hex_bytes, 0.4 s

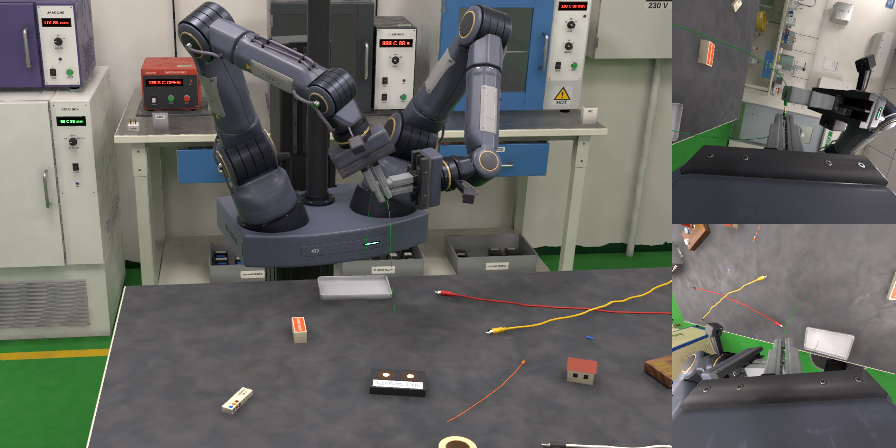R 99 570 1573, 45 89 9, -87 46 -17, 4. L 101 574 1615, -91 7 -41, -2 -99 -13, 4. Base. Camera 829, 1 37 93, 100 -2 0

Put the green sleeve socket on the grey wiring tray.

800800800800800800FFC819807800800800800FFF800800800
